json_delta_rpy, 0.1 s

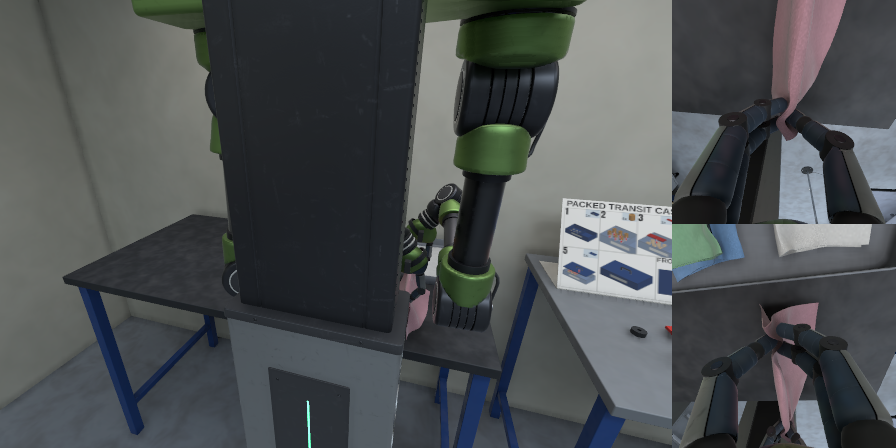R 416 -127 91, 2 5 -100, 0 -100 -5, 0, tips 0 -16 144, 12 0 145, -12 -3 145. L 221 -109 92, 1 1 -100, 0 -100 -1, 0, tips 0 9 146, 12 -5 147, -12 -5 147. Base. Camera -477 -129 577, 89 26 -38, 28 -96 1

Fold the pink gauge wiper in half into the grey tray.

{"right": {"position": {"x": 1.6, "y": -0.7, "z": 9.4}, "rotation": {"roll": 0.4, "pitch": -0.4, "yaw": 0.0}}, "left": {"position": {"x": 1.8, "y": -0.9, "z": 9.6}, "rotation": {"roll": -0.2, "pitch": -0.4, "yaw": 0.0}}}
